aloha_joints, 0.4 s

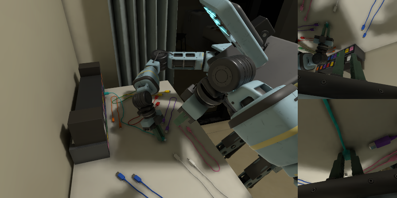R joints 123 29 -104 93 120 -67 -77, 475 -56 801, -32 37 -87, -76 -65 0, 16. L joints 132 48 -62 112 -77 90 -165, 488 159 1091, 30 -41 -86, 80 60 -1, 14. Torso joints 324. Base. Camera 668 521 1433, -19 -81 -56, -97 25 -2
[2.311, 0.842, -1.087, 1.950, -1.345, 1.571, -2.875, 0.13, 2.153, 0.506, -1.813, 1.620, 2.088, -1.172, -1.336, 0.14, 0.324, 0.000, 0.000, 0.000]

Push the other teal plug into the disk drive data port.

[2.314, 0.840, -1.086, 1.947, -1.343, 1.574, -2.876, 0.13, 2.253, 0.699, -1.818, 1.702, 2.119, -1.166, -1.205, 0.07, 0.323, 0.000, 0.000, 0.000]
